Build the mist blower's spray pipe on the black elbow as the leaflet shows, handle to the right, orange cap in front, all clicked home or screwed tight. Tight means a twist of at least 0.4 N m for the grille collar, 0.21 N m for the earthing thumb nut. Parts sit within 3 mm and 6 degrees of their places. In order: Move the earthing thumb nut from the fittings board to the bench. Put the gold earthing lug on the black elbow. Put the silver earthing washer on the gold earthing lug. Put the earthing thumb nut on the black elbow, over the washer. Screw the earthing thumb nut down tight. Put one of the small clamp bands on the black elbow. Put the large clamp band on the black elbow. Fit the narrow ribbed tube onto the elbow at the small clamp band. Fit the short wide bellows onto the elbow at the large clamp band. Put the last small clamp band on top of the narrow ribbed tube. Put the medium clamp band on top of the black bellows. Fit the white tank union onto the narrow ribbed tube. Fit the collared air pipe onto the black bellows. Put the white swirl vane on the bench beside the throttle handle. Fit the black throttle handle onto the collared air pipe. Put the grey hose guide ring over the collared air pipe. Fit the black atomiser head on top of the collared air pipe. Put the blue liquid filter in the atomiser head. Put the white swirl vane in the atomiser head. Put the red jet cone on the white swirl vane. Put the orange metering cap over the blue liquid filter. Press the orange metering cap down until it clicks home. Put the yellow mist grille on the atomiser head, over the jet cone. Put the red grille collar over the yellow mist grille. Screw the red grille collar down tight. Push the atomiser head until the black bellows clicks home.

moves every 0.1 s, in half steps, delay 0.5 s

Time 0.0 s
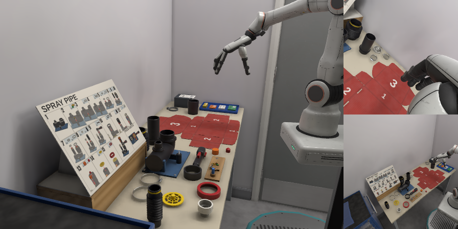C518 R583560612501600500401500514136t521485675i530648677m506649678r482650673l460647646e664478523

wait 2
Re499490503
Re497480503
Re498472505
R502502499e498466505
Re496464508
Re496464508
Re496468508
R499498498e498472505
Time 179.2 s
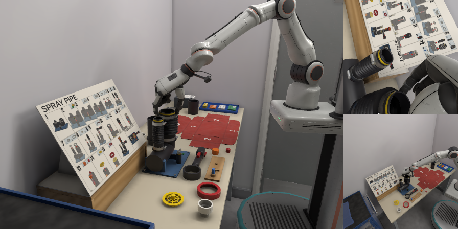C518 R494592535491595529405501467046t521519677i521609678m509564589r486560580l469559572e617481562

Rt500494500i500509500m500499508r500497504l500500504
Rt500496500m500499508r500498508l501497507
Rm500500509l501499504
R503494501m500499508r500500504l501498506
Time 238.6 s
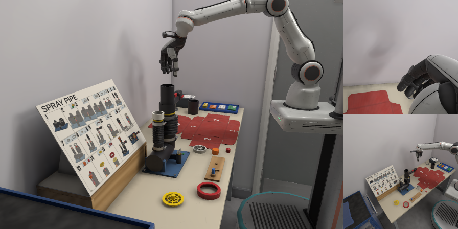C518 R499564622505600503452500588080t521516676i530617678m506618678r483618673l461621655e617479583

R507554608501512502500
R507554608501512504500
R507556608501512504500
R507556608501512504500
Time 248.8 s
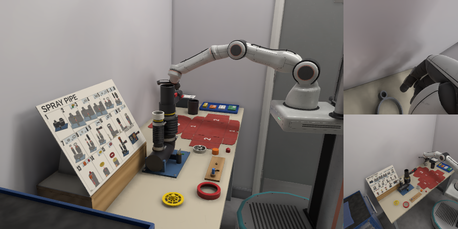C518 R501633702509600503476499597050t522519677i522618678m508562604r486557592l470555583e591530621

hold
hold
R502498499
hold
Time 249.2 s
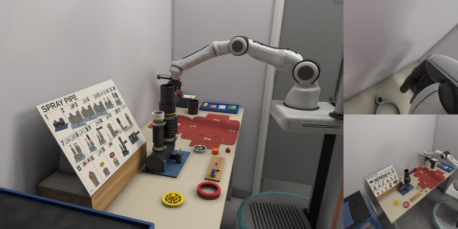C518 R501629702500600500488500599054t521515677i521619678m508562606r486557593l469555584e592526621

Rt500496501i501504501m500500506r500500502
Rt500487501i503509501m499505529r499498518l502497507
Rt501483501i506522501m497537560r497514554l501501537
Rt501482499i507521499m497572561r494557574l496534565
Rt500483498m499570537r497591554l488583554
Rt500488498i503507498m500543510r499576520l490586520
Rt500493498m500520499r502530502
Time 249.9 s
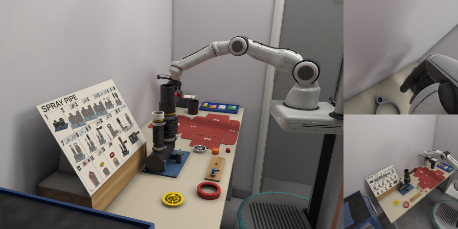C518 R500629702501600500488500599058t521512677i522621679m508561610r486556595l469555585e592526621

Rm500512499r501510498l500517493
Rl500506497
R502494499t500509501i500495500m500492500r500500498l500494503
R502486499t500515502i500489501m500488500r500491499
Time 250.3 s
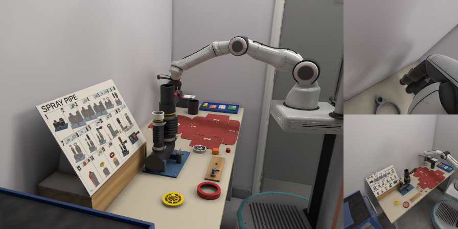C518 R500629702500600500488500599127t521488676i529639680m506634679r481629675l462614656e592526621

R504480499500498500500t500517501i500490500m500488500r500488500l501491504
R506482498500494500500t500513500m500489500r500488500l501491504
R506490498501494502500t500512500i500494499m500488500r500487500l500489503
R506498498501494502500t500512500i500490500m500488500r500488500l499489502
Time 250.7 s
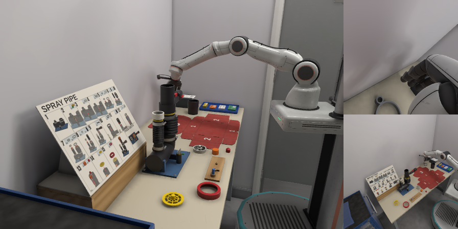C518 R501629702501600500488500599136t522485675i530647678m506649678r483649673l460646647e592526621

R504506499t500506500i500489500m500488500r500488500
R504516499t500504500i500489500m500495500r500495500l500497500
R502514499t500502500i500496500m500496500r500495500
R502508499i500496500m500498500
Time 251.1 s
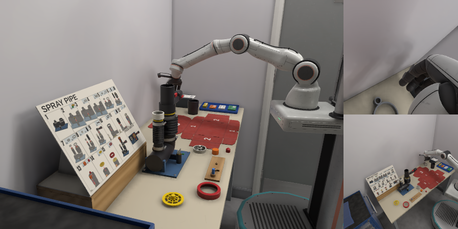C518 R501626702500600500485500599106t522505677i530634678m506631678r483633673l461630654e593524620

R502498499500500500500t500507500i500497500m500497500
Rt499501500i500499500m500499500
Ri500499500
hold
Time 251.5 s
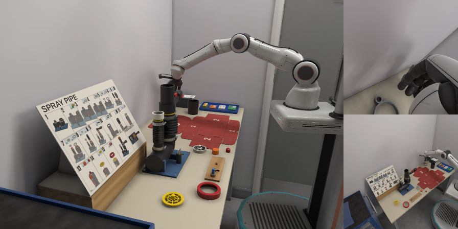C518 R501628702500600500483500599085t522514677i530620678m506619678r483621672l461621655e594523621

R502500499t500499500
R502514499
R502530499
R502540499
R502542499
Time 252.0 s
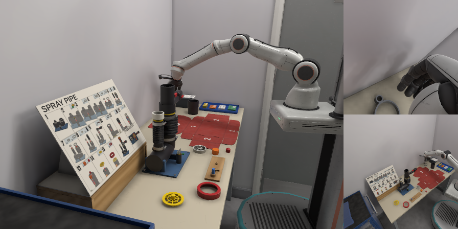C518 R501629702500600500483500599079t521517677i529618678m506617678r483618673l461621655e594524621

R502538499
R501532497
R501516497
hold
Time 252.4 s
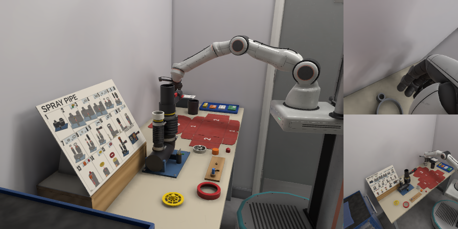C518 R501633702500600500483500599080t521516677i529617678m506617678r483618673l461621655e593526621

Ri501500500
Rt500499500
Rt500502500i501498500m500498500r500498500l500498500
R503502497t500508500i500493500m500492500r500492500l500492500
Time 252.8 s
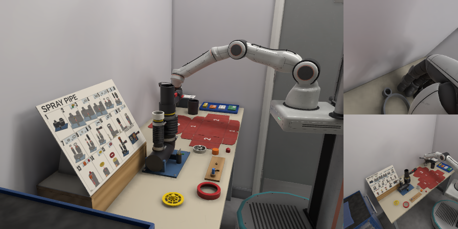C518 R501641702500600501483499599079t521516677i529617678m506617678r483618673l461621655e592531622

R503498497t500505500m500493500r500493500l500494500
Rt500505500i500497500m500499500r500495500l500496500
Rt501510499i500495500m500499500r500495500l500496500
Rt501513498i500494499m500498499
R502498499i500493499l500497500
Rt500510499i500492499m500495499r500497500l500497500
Rm500495500
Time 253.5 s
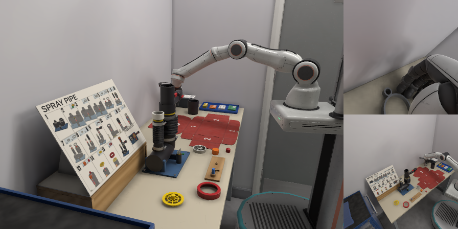C518 R501641702500600500483499599069t521521677i530612678m506611678r483612673l461614655e592531622

hold
Rt500511499l500499500
R501496497
R501484497
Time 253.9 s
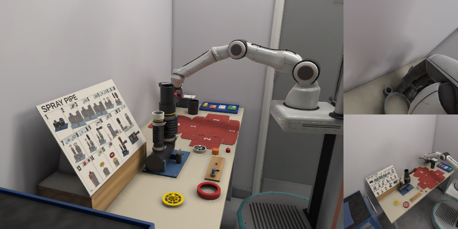C518 R501641702500600500483500599063t522526676i530611678m506611677r483607673l461610655e592531622

R502468499
R502458499
R502462499
R502476499
hold
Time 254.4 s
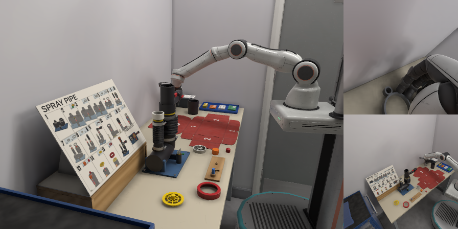C518 R501641702500600500483500599063t521526676i530610678m506610678r483605673l461608655e592531622

hold
R501498497
hold
hold
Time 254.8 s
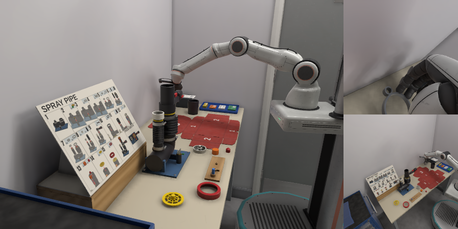C518 R501634702500600501483499599063t521526677i530610678m506610678r483605673l461607655e593527621

hold
R502496499
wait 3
R507480495
R514462491
R524444483
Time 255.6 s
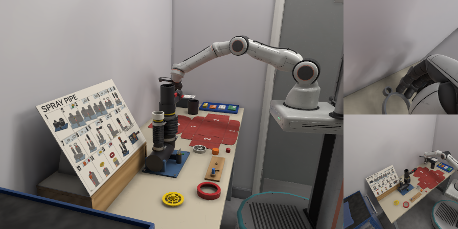C518 R501633702500600500483500599063t521526677i530610678m506610678r483605673l461607655e593526621

R535436474
R544424469
R547420466
R544426469
R539436473
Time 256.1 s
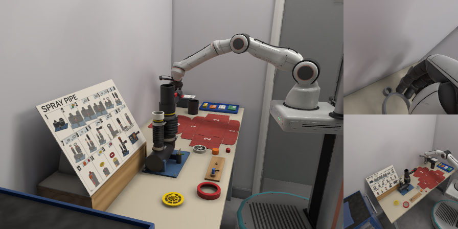C518 R502629702500600501483499599063t521526677i530610678m506610678r483605673l461607655e594522621

R531454480
R522466485
R512482491
hold
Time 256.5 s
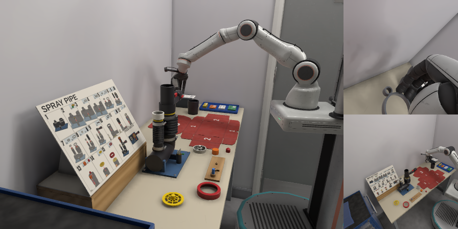C518 R511614696499600501483499599063t521526677i530610678m506610678r483605673l461607655e602504616

hold
hold
B500501500
B501508500
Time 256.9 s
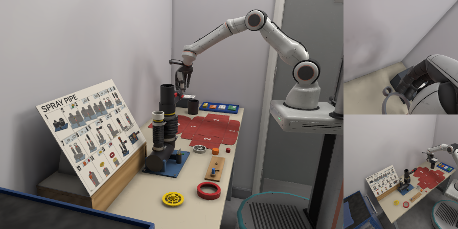C518 R517603691499600501483499599063t521526677i530610678m506610678r483605673l461607655e609494611

B504520500
B507534500
B509545500
B510554500
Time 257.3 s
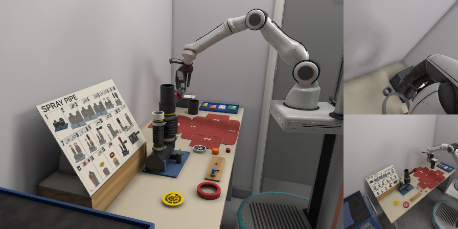C518 R518603691500600500483500599063t521526677i530610678m506610678r483605673l461607655e609493611

B511558500
B511557500
B510554500
B509546500
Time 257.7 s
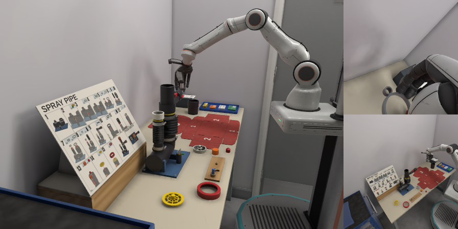C518 R515603683500600500483500599063t521526677i530610678m506610678r483605673l461607655e606493604

B507535500
B504521500
B501508500
hold
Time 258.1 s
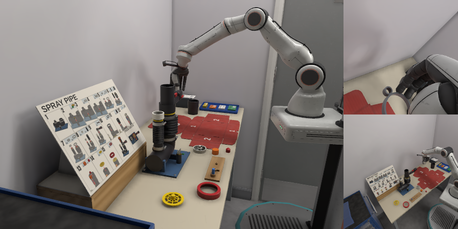C518 R507603659500600500483500599063t521526677i530610678m506610678r483605673l461607655e598493580

hold
hold
hold
hold
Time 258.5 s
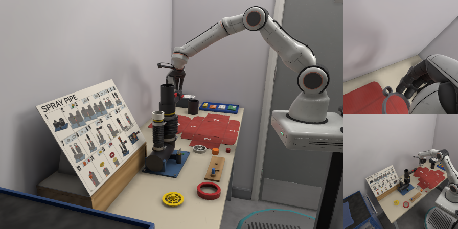C518 R502603643500600501483499599063t521526677i530610678m506610678r483605673l461607655e593493564

hold
R501494497500498500500
R502480489500492500500
R501464478500482500500
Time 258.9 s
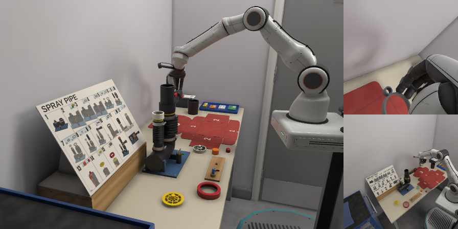C518 R502603644500600500483500599063t521526677i530610678m506610678r483605673l461607655e593493564

R499454458500464500500
R500452441500450500500
R498450437501446502500
R498450437498444501500
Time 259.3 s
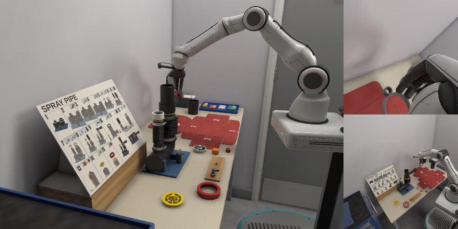C518 R502603644500600500482500598063t521526677i530610678m506610678r483605673l461607655e593493564

R499454439498448501500
R499458445498452501500
R500458447498454501500
R499460449496454501500
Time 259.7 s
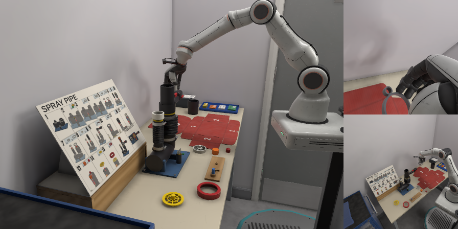C518 R502594635501600501459499591063t521526677i530610678m506610678r483605673l461607655e600485560

R499460449496454501500
R499462451496456499500
R498458448497456499500
R498454441498450501500
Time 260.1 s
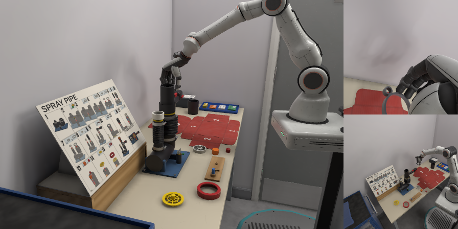C518 R501585622501600502427499568063t521526677i530610678m506610678r483605673l461607655e610478555

R498452437496446501500
R499448432496440501500
R498440424496434499500
R496438418496430499500
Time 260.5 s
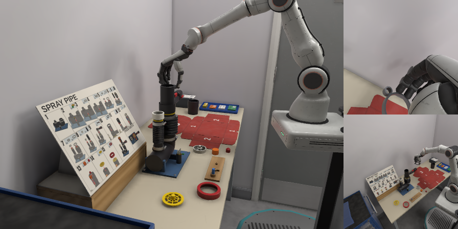C518 R500576610501600502406500535063t521526677i530610678m506610678r483605673l461607655e616474552

R496440418496430499500t501511499i499493500m501495499
R497440420497430499500
R498440420497430499500
R498448418497430497500
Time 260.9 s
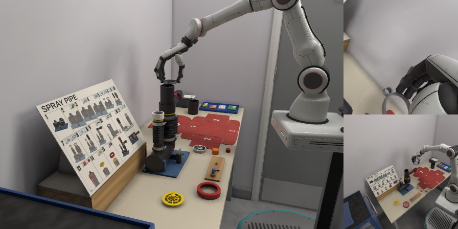C518 R500567598500600502400500499063t521526677i530610678m506610678r483605673l461607655e617473551

R497456416497430497500
R496470414497430497500
R498484411497430497500
R498502407497430497500
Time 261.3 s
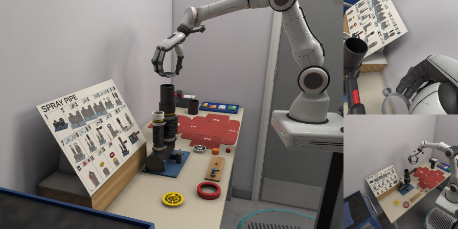C518 R498554581499600503414501449063t522526677i530610678m506610678r483605673l461607655e614474551

R498516407497432497500
R498526411499438496500
R499532422499446496500
R500536447499462496500
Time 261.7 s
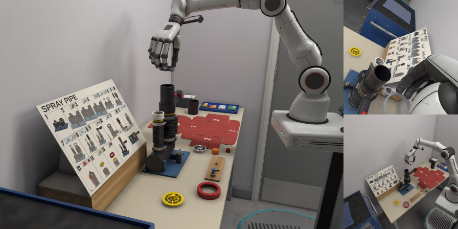C518 R497544561498600502458501409063t522526677i530610679m506610678r483605673l461607655e601482551

R502540476499482498500
R504530494
R504512499497500499500
hold
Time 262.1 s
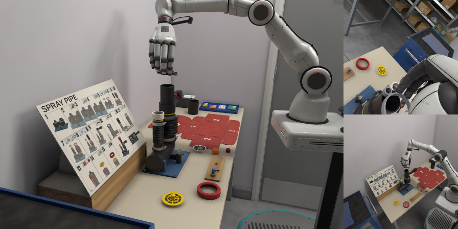C518 R496547544498600502501502400063t522526677i530610679m506610678r483605673l461607655e591489548

hold
hold
hold
hold
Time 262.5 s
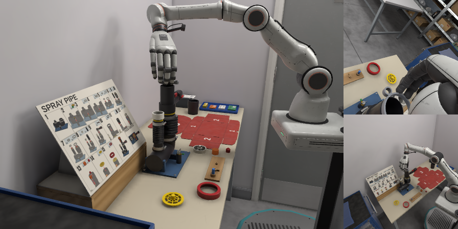C518 R496555536499600501519502402063t522526677i530610679m506610678r483605673l461607655e586493545

R503500503
hold
R503498503
hold
R503498501
R503500501
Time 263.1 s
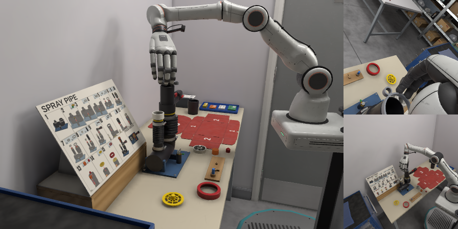C518 R496555536499600501519501402063t522526677i530610679m506610678r483605673l461607655e586494545

R504506499501500497500
R506514498503498497500
R504522499
R504520501
R504510501
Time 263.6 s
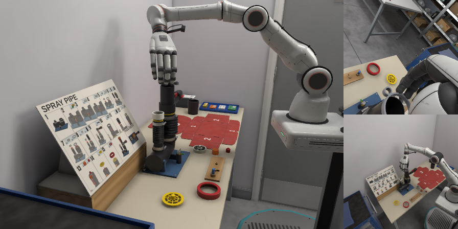C518 R496555537499600501519501402063t522526677i530610679m506610678r483605673l461607655e586494545

hold
R503498501
hold
R503504501
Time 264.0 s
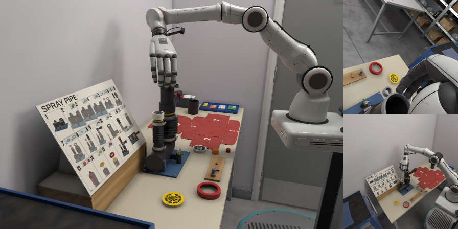C518 R496559537501600502520502402063t522526677i530610679m506610678r483605673l461607655e585494545

R502522499
R502542499
R503554501
R503554501500500500500
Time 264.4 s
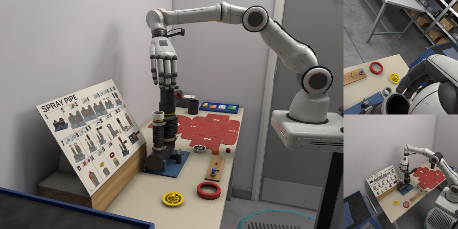C518 R496560537501600502520502402063t522526677i530610679m506610678r483605673l461607655e585494545

R503548501
R503536501
R503516501
hold
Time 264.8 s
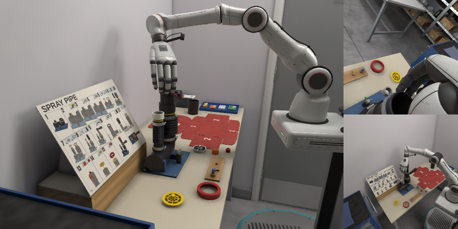C518 R496566537501600502520502402063t522526677i530610679m506610678r483605673l461607655e585495545

hold
hold
Rt500510498m500496499
Rt500505500i500497500m500498500
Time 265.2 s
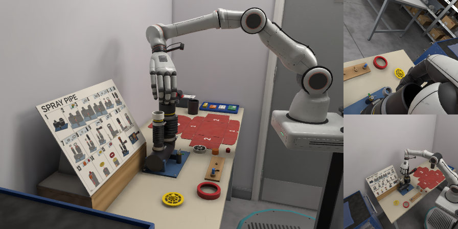C518 R496576537501600502520502402063t522526677i530610679m506610678r483605673l461607655e584496545

Rt500499500i500501500m500501500
Rt500499500i500501500r500501500l500501500
Rt500499500i500502500m500502500r500502500l500502500
Rt500498500i500502500m500502500r500503500l500503500
Rt500496500i500504500m500504500r500505500l500505500
Rt500493500i500505500m500506500r500510500l500511500
Ri500503500m500503500l500509500
hold
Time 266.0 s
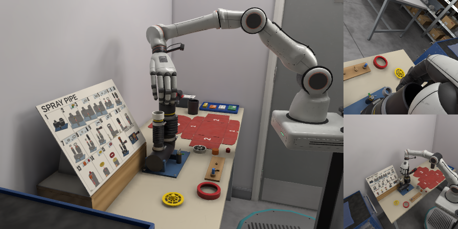C518 R496576537501600502520502402066t521524677i530611679m506611678r483605673l461608655e584496545

Rm500499500
R502486499
R502468499
R504448501
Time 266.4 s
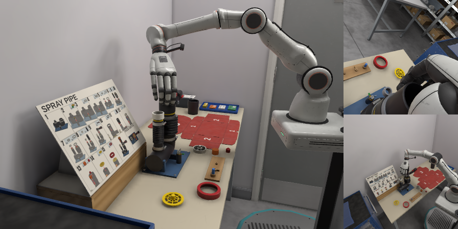C518 R496576537501600502520502402077t521519677i530616679m506617678r483614673l460617655e584496545

R504432501
R503426501
R500430500
R500442500
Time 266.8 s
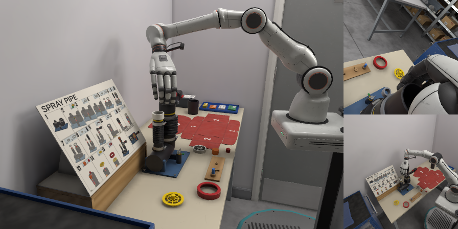C518 R496574537501600502520502402079t521516677i530616679m506616678r483617673l460620655e584496545

R503458501
R504476501
hold
hold
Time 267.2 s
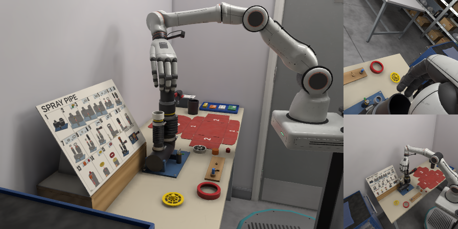C518 R496560537500600502520502402079t521516677i530616679m506616678r483617673l461620655e585494545

hold
hold
hold
Rt500495501i500506501m500503500r500496499
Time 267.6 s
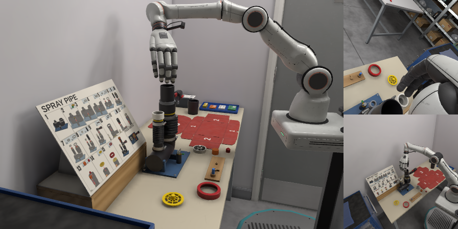C518 R496552537501600502519502402079t521516677i530616679m506616678r483617673l460620655e585494545

Rt500485501i501514501m501512501r500472489l502485500
Rt500475500i503525500m502524501r502447463l506457488
Rt500475498i503523498m503527500r503451438l510437454
Rt500484497i502514497m502519498r503473442l506456436
Ri501506498r501493467l503485448
Rm500503499r500499490l501500480
